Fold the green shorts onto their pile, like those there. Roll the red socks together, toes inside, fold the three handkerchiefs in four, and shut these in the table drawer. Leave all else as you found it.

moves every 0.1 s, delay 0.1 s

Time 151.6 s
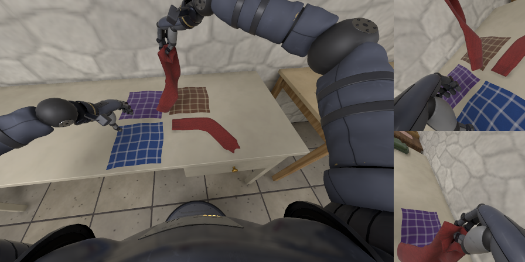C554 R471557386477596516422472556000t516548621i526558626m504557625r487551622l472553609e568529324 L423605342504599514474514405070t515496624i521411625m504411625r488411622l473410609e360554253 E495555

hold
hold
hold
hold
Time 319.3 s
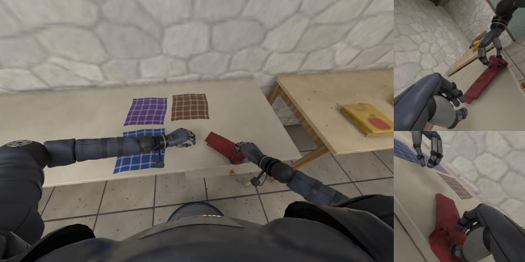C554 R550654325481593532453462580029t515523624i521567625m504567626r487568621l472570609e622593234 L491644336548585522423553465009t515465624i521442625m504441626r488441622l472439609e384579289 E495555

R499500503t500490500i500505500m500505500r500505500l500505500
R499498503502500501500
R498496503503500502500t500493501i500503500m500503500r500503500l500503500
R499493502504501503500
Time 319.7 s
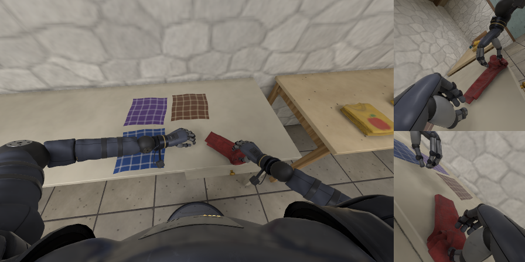C554 R550653327480592534453461579042t515516624i521572625m504573626r487573621l472575609e621594234 L491644336548585522423553465009t515465624i521442625m504441626r488441622l472439609e384579289 E495555

R499490502504501503500t500498501
R499488501504502502500t500501500
R500487500503503502500t500504500r500499500
R501488498503504502500t500506500
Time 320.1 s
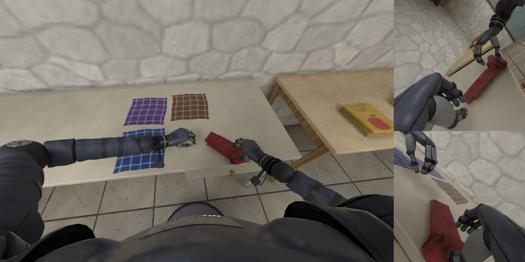C554 R549648327478589540457455578045t515513625i521573625m504574626r487574621l472576609e619596229 L491644336548585522423553465009t515465624i521442625m504441626r488441622l472439609e384579289 E495555

R502489498503504501500t500503500i500499500m500499500r500497500l500497500
R502493498501503500500t500506499i499496499m500497499r500493500l500493500
Rt500503500i499500500m500500499r500501500l500500499
Ri500501500m500501500l500503500
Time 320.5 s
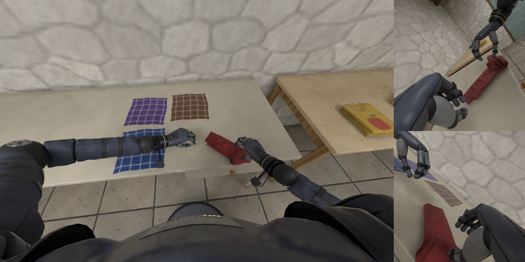C554 R550645327479588543461452579037t515520624i521571625m504572625r487569621l472572609e617596225 L491644336548585522423553465009t515465624i521442625m504441626r488441622l472439609e384579289 E495555

hold
hold
R502500493501505500500
R504500486501510500500
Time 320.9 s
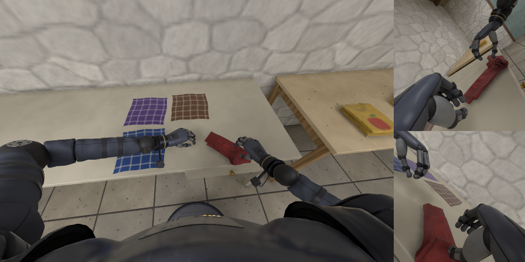C554 R550645327479588543461452579038t515520625i521573625m504574625r487574621l472576609e615598222 L491644336548585522423553465009t515465624i521442625m504441626r488441622l472439609e384579289 E495555

R505501483500511500500e476510464
R505502484500511500500t500499500i500501500r500501500l500501500e475508466
R505505485503510501500
R505509486506508502500t500498500i500502500m500502500r500502500l500502500
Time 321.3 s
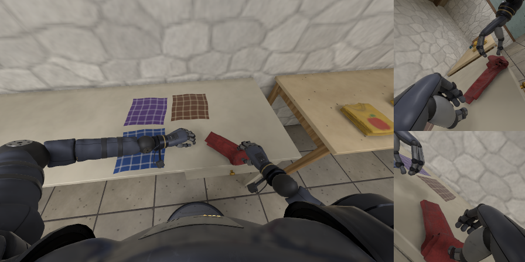C554 R553645320486587547475451584039t515520625i521573625m504574625r487574621l472576609e603602206 L491644336548585522423553465009t515465624i521442625m504441626r488441622l472439609e385579289 E495555

R503512487508506502500
R502514490508506501500i500502500m500502500
R502516493507504501500t500499500r500501500
R501517496505503501500
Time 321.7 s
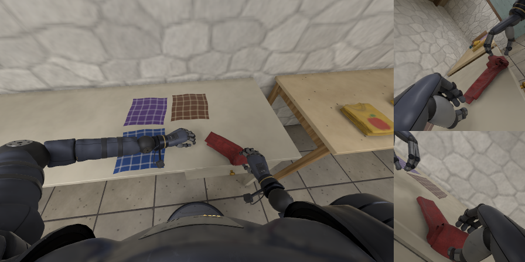C554 R554651315489581558485441579042t515518625i521576625m504576625r487576621l472578609e583606194 L491644336548585522423553465009t515465624i521442625m504441626r488441622l472439609e385579289 E495555

R501518498504502501500
R500518499504501501500t500501500i500499500m500499500r500499500l500499500
R499517499504501501500
R499516500504501501500t500503500i500497500m500497500r500497500l500497500
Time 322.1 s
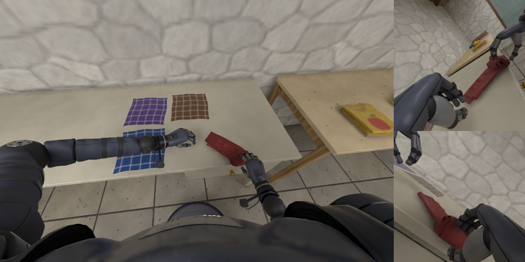C554 R554658314489577563487436576042t515518625i521576625m504575625r487576621l472577609e572610192 L491644336548585522423553465009t515465624i521442625m504441626r488441622l472439609e384579289 E495555

R500511500507501501500t500505499i500498500m500499500r500494500l501495500
R500506499511500502500t500504500i500497500m500497500r500497500l501498500
R499504498513500502500t500503500i500498500m500499500r500496500l500496500
R499504499513501502500t500506499i500496499m500498499r500497500
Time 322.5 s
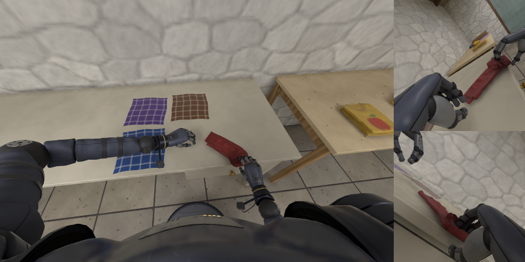C554 R554662314488567573489426567036t515523624i521574625m504573625r487572621l473574609e562613193 L491644336548585522423553465009t515465624i521442625m504441626r488441622l472439609e385579289 E495555

R499503499513502502500t500502500i500495500m500495500l500498500
R498502498512502502500t500502500i500498500m500499500r500498500l500498500
R498501498509502501500i500498500m500498500r500497500l500498500e492505505
R499499500505502501500t500503500i500495500m500495500r500496500l500496500
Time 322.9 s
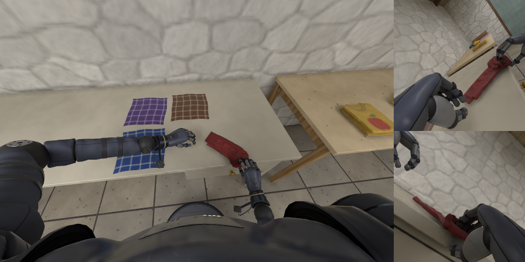C554 R553662314489552584493415552031t515526624i521571625m504571625r487569622l472570610e554616196 L491644336548585522423553465009t515465624i521442625m504441626r488441622l472439609e385579289 E495555

R500498500t500503500m500495500r500496500
R499498499499501500500i500495500m500495500e502498498
Ri500498500m500499500r500496500l500497500e503498497
Rt500506499i500496499m500498499r500496500l500496500
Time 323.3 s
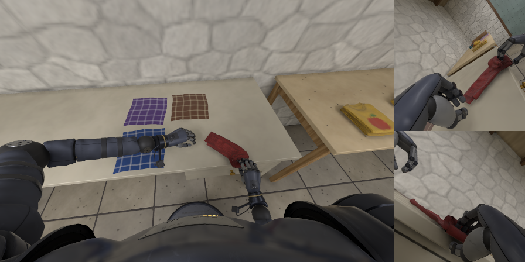C554 R553661314490551586494414550023t516529624i521567626m504566626r487565622l472567610e554616196 L491644336548585522423553465009t515465624i521442625m504441626r488441622l472439609e384579289 E495555

Rt500501500i500498500r500496500l500496500
Rt500504499i500496499m500497499
Rt500499500i500499500m500500501
Rt500502499i500498499m500499500
R500499499501500500500t499500500i500499500m500500499r500500499l500501500e502499500
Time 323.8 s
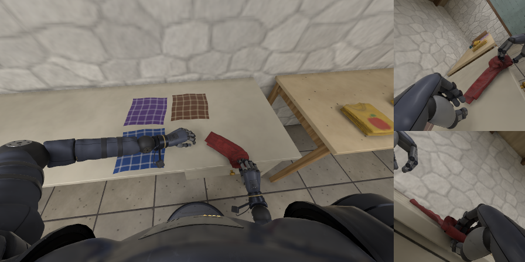C554 R553661314490551586494414550018t516532624i521565625m504566625r487561622l472562610e554616196 L491644336548585522423553465009t515465624i521442625m504441626r488441622l472439609e384579289 E495555

R501498498503500501500t499496501i500501500m500502500r500504500l500505500e504499500
R501498497503500501500t500492501i500505500m500504500r500508500l501508500e505499499
R501498497502500500500i500504500l500507500e505499498
R500497497t500493500i500506500m500505500r500507500l500507500e506497497
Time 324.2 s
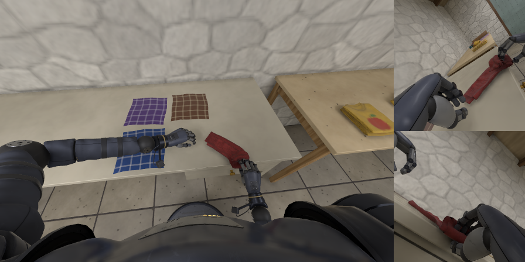C554 R553660313490548587495412547026t515527624i521568625m504568625r487567622l473569610e556615195 L491644336548585522423553465009t515465624i521442625m504441626r488441622l472439609e384579289 E495555

R500497497499500500500t500496500i500502500m500502500r500503500l500504500e507496496
R501497497497500500500t500494500i500505500m500505500r500505500l500506500e506495494
R501496497496500499500t500497500i500503500m500503500l500503500e504494493
R500496498493500499500t500494500i500506500m500506500r500506500l500505500e504492492
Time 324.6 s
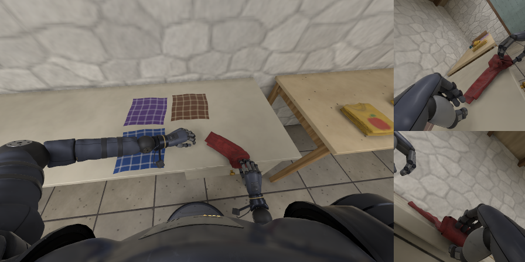C554 R553659312490550586495413550037t515521624i521573625m504573625r487573622l472576610e558613193 L491644336548585522423553465009t515465624i521442625m504441626r488441622l472439609e384579289 E495555

R500496500490500499500t500497500i500503500m500503500r500503500e507491491
R500492502487500498500t500496500i500503500m500503500r500503500l500504500
R500487503485500498500t500498500i500501500l500501500
R500483504485500498500t500499500
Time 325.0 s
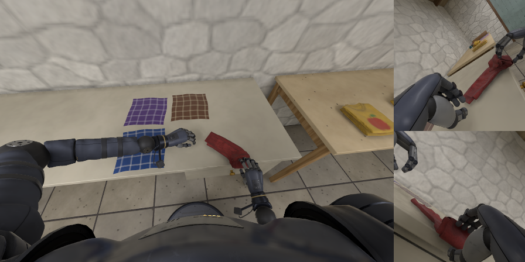C554 R553658311491561578493421561045t515517624i521577625m504577625r487577622l472580610e561610190 L491644336548585522423553465009t515465624i521442625m504441626r488441622l472439609e385579289 E495555

R500481504485500498500t500501500i500499500m500499500r500499500
R499482505484500499500t500501500
R499485506484500498500t500501500l500499500
R499489511484500498500t500504500i500498500r500494500l500494500
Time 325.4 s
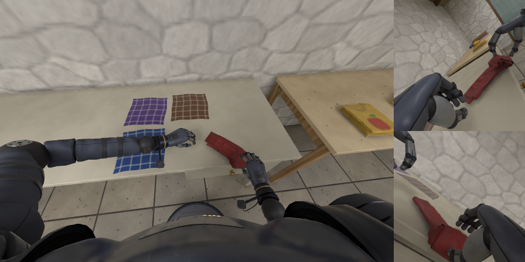C554 R553650313493580559491440580045t515517624i521577625m504577625r487577622l472580610e575607190 L491644336548585522423553465009t515465624i521442625m504441626r488441622l472439609e385579289 E495555

R499493516484499498500t500501500i500499500r500499500l500500499
R499496519485498498500l500501499
R499499519488497498500t500497500i500502500m500501500r500504500l500504500
R500504515494497499500
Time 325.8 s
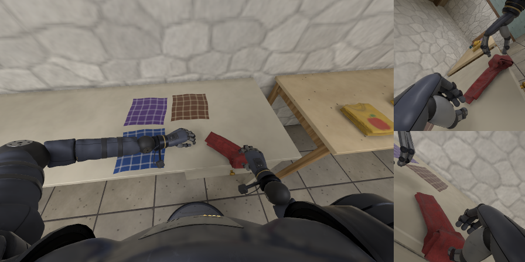C554 R553647319494592540488460591043t515518624i521576625m504577625r487576622l472578609e588612205 L491644336548585522423553465009t515465624i521442625m504441626r488441622l472439609e384579289 E495555

R500510511498497499500t500499500i500501500l501500500
R500512507496498499500
R500512505492498499500t500502500i500499500m500498500r500499500l500498500
R500510504487499498500t500505500i500498500m500499500r500494500l500495500
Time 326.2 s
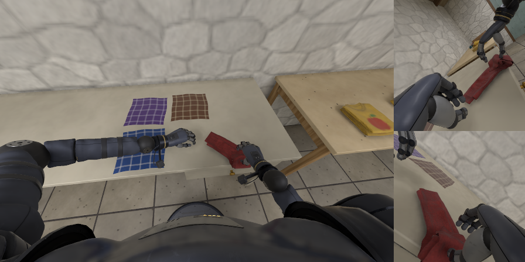C554 R553652324494594533484467593046t515517624i521577625m504577625r487578622l473579609e593614213 L491644336548585522423553465009t515465624i521442625m504441626r488441622l472439609e385579289 E495555

R499507504484500497500t500502500m500498500r500498500l500499500
R499505503484500497500t500503500i500498500m500499500r500495500l500496500
R499504502484500497500t500499500i500499500r500501500l500501500
R500502501489500498500
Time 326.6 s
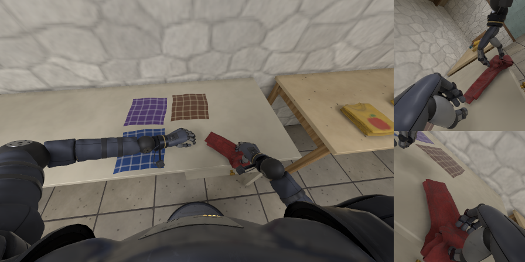C554 R553655324498599511482489598040t515520624i521575625m504575625r487573622l473575609e597617226 L491644336548585522423553465009t515465624i521442625m504441626r488441622l472439609e384579289 E495555

hold
R500500499l500501500
Rt500499500
hold
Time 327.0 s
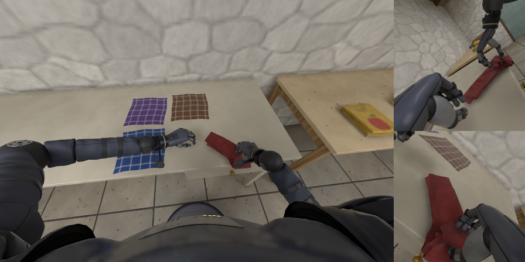C554 R553655324499600504482496598041t515519624i521575625m504575625r487575622l473577609e597617229 L491644336548585522423553465009t515465624i521442625m504441626r488441622l472439609e384579289 E495555

hold
R500500500499500499500t500501500i500499500r501495500l500495500
R500500499498500499500t501506500i500497500m500499500
R500499498497500500500t501510499i500495500m500498500
